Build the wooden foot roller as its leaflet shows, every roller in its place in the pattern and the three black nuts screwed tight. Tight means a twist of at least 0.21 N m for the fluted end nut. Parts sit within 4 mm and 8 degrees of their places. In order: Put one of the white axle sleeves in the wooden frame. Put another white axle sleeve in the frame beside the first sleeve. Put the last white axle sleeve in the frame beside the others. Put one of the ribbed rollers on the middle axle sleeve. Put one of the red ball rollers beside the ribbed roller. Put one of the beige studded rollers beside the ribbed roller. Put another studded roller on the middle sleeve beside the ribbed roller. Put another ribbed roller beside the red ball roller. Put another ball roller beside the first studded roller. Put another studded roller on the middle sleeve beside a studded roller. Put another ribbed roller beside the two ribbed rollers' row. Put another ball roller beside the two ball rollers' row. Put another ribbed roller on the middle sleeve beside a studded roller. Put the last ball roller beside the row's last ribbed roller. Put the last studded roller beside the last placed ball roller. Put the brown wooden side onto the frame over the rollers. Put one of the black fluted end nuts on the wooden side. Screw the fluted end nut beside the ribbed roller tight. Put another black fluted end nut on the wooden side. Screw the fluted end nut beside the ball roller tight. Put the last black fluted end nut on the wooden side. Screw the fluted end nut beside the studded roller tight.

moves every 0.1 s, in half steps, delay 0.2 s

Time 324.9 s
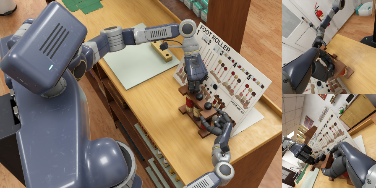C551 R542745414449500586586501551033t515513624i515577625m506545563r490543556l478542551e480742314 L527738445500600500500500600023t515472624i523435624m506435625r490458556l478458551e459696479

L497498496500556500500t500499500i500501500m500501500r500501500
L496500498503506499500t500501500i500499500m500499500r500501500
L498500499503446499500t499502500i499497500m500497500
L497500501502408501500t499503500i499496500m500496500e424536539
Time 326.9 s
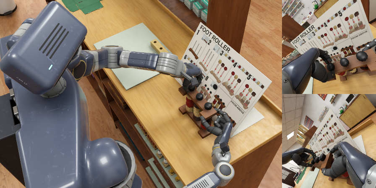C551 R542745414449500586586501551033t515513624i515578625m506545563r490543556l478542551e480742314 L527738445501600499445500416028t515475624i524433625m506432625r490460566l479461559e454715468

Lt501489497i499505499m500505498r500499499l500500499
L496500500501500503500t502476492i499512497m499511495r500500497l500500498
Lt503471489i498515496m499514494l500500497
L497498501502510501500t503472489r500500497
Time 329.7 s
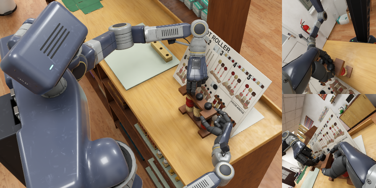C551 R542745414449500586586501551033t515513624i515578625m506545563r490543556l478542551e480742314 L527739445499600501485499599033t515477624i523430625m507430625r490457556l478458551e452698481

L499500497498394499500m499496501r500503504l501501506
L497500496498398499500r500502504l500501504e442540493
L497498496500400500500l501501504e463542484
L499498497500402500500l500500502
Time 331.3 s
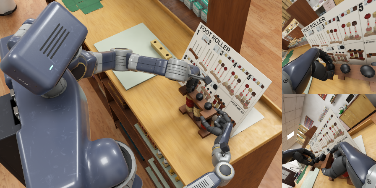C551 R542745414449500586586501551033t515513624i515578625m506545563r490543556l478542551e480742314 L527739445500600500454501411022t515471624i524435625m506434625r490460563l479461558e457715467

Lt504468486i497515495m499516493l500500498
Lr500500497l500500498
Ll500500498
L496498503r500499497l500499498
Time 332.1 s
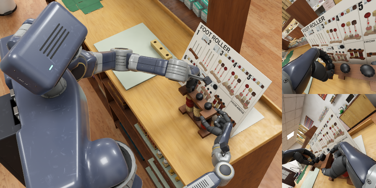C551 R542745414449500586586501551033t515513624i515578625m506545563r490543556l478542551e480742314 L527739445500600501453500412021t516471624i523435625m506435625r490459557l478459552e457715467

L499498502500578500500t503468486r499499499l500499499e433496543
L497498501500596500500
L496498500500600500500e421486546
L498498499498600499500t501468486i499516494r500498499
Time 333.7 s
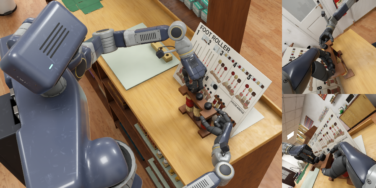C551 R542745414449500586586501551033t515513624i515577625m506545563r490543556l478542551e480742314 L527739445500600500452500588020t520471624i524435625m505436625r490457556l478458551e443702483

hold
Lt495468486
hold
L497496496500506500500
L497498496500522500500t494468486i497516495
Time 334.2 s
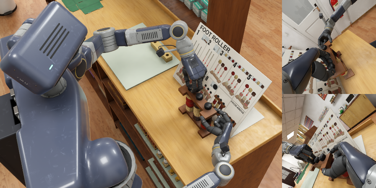C551 R542745414449500586586501551033t515513624i515577625m506545563r490543556l478542551e480742314 L527739445500600500452500588021t520471624i524435625m505436625r490457556l478458551e443701483

L499498497502542501500
L499496497502550501500
L497496496500548500500t493468486
L497496496500530500500
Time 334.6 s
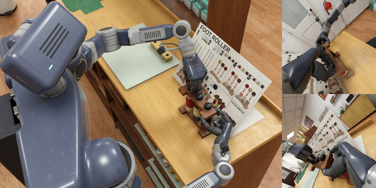C551 R542745414449500586586501551033t515513624i515577625m506545563r490543556l478542551e480742314 L527739445500600501475500597021t519471624i524434625m505436625r490457556l478458551e450699482

L497496496500512500500
Lt491468486m501514494
hold
hold
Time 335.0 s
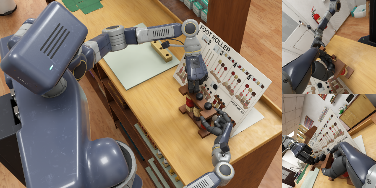C551 R542745414449500586586501551033t515513624i515577625m506545563r490543556l478542551e480742314 L527739445500600500488500599021t519471624i523434625m505436625r490457556l478458551e453698481

Lt495484495i499509498m500507497
Lt501500500i499500500m499500500
Lt500501500i500498500m500499500
Lt500502500i500497500m500497500
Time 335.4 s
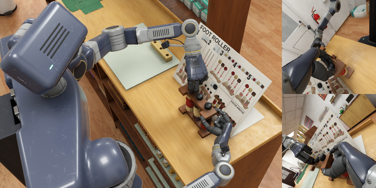C551 R542745414449500586586501551033t515513624i515577625m506545563r490543556l478542551e480742314 L527739445500600500488500599022t520472624i523434625m505436625r490457556l478458551e453698481

L498498499t499502500i500496500m500496500
Li500498500
Lt499501499i500501500
hold
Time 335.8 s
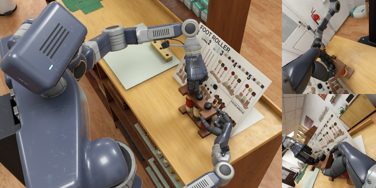C551 R542745414449500586586501551033t515513624i515577625m506545563r490543556l478542551e480742314 L527738445500600500489500599029t520475624i523430625m505433625r490457556l478458551e453698481

hold
Lm500498500
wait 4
L497500496
L497502496
Lm500498501
hold
L499500497
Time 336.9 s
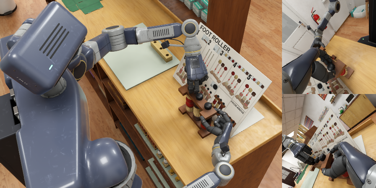C551 R542745414449500586586501551033t515513624i515577625m506545563r490543556l478542551e480742314 L527738445500600500489500599029t519476623i523432625m505432625r490457556l478458551e453698481

Rt502524496i503478496 L499498497t499505501i500495500m501492501r500501502l500501501
Rt501508499i501492499 L499482497t497505501i500494500m502490501r500504504l500500503e507484504
Rt500499500i500501500 L496462498t497505501m502489501r500501505l500501504
Rt500498500i500502500 L486440508t497511500i500489500m501488500r500501503
Rt500497500i500503500 L471428520t498515500i500484500m500487499r500499504l501502504
Rt500497500i500504500 L450438541t499513500m499491499r500500504e463474526
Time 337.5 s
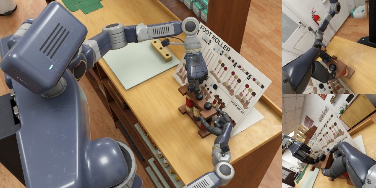C551 R542745414449500586586501551037t515511624i515580625m506545563r490543556l478542551e480742314 L526731446500600500489500599046t516483624i523424625m507420626r490459560l478459555e453694482

Rt500492500i500510500m500499505r500498504l500498504 L434454555l501501503
Rt500494500i500508500m500499506r500499504l500499503 L430464557m500499500r500500502
Rt500497500m500500506r500498507l501498506 L436468551r500500502l500500502
Rm500500506 L451476539r500501501l500500501
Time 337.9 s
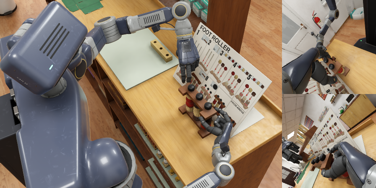C551 R541745414449500586586500551047t515504624i515589625m506544567r490541559l478540554e480742314 L514720456501600500489500599070t515496624i523411625m506411625r490459564l479461559e442691488

R501500494m500500505r500499505l500500503 L467484523r500501501
R510500478m500500504r500500502l500500502 L484490509e490490506
R522498460m500500502r500500502l500500502 L495496502
R534492437
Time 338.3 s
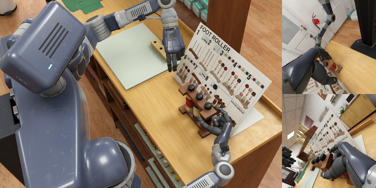C551 R542745413449500586586501551048t515504624i515589625m506544573r490540565l478539558e481742313 L506716462501600500489500599070t515496624i523411625m506410625r490460566l478461560e435690489

R546486420
R548472417
R542462423
R530464441e525486475
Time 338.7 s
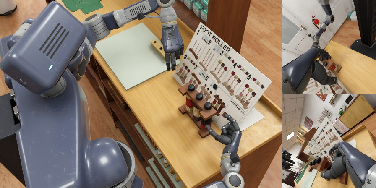C551 R552742397449500586586501551048t515504624i515589625m506544574r490540566l478539559e483741310 L506716463500600500489500599070t515496624i523411625m506410625r490460566l478461560e435690490

R519472460
R509486480
hold
hold
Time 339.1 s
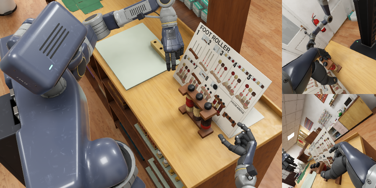C551 R557736388449500586586501551048t515504624i515589625m506544574r490540566l478539559e487739306 L506716462500600500489500599070t515496624i523411625m506410625r490460566l478461560e435690490

R497498501
hold
hold
hold
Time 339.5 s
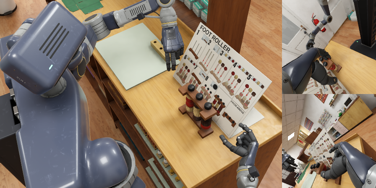C551 R557736388449500586586501551048t515504624i515589625m506544574r490540566l478539559e487739306 L506716463500600500489500599070t515496624i523411625m506410625r490460566l478461560e435690490

hold
hold
hold
hold
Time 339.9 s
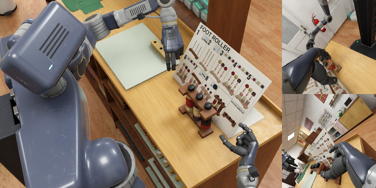C551 R557736388449500586586500551048t515504624i515589625m506544574r490540566l478539559e487739306 L506716463500600500489500599070t515496624i523411625m506410625r490460566l478461560e435690490

done
